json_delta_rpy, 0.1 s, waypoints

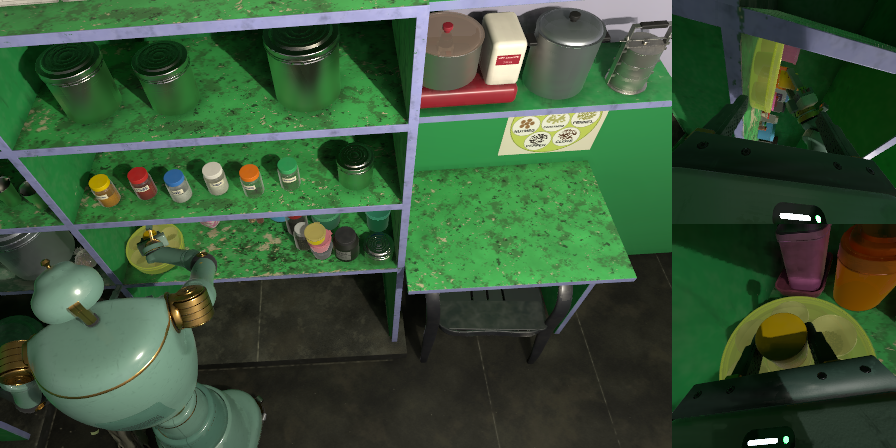R 653 -53 65, 82 17 -55, 19 -98 -2, 55. L 432 85 48, 88 -48 -1, 1 -1 100, 95. Base. Camera -745 -491 1800, 56 -14 -82, -32 -94 -6

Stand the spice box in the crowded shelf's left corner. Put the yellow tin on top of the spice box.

{"right": {"position": {"x": -1.1, "y": 0.3, "z": -11.0}, "grip": 0.44}, "left": {"position": {"x": -0.2, "y": -0.1, "z": 0.0}, "rotation": {"roll": 0.3, "pitch": 0.0, "yaw": -0.3}}, "base": {"forward": 0.1, "left": 0.4, "turn_left": 0.0}}
